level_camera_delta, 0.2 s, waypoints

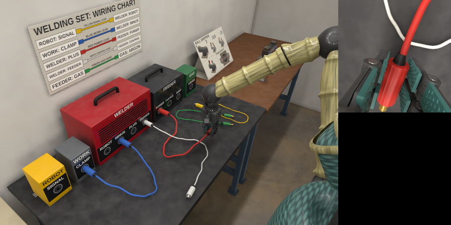R 204 846 982, 7 99 7, -76 1 65, 25. Base. Camera 932, 0 60 80, 100 0 0

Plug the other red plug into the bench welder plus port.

R448494492499468501475 B500500500
